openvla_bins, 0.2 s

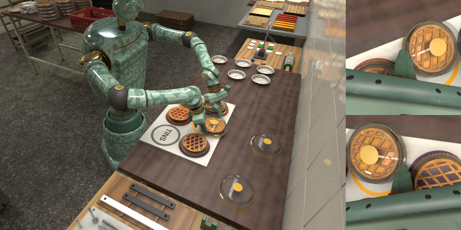R 150 69 1039, 35 73 59, -11 66 -74, 0. L 240 -3 1124, 26 94 22, -87 33 -36, 0. Base. Camera 790, 0 -75 -66

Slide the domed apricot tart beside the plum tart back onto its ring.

127 126 127 128 128 128 0 127 126 127 128 128 128 0 128 128 128
